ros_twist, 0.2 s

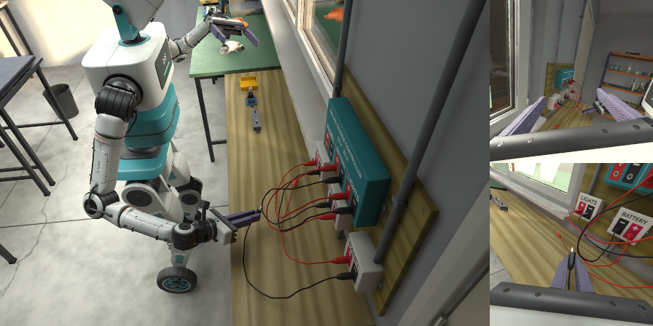R 415 -359 90, 76 53 -38, 62 -77 15, 16. L 396 176 457, 38 -92 -7, -87 -38 32, 128. Base. Camera 446 -1023 948, -5 73 -68, 100 0 -7

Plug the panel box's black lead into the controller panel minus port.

right_twist: {linear: {x: -0.046, y: 0.055, z: 0.179}, angular: {x: 0.05, y: 0.23, z: 0.36}}
right_gripper: {position: 0.000}
left_twist: {linear: {x: 0.000, y: 0.000, z: 0.000}, angular: {x: 0.00, y: 0.00, z: 0.00}}
left_gripper: {position: 0.128}
cmd_vel: {linear: {x: 0.000, y: 0.000}, angular: {z: 0.00}}
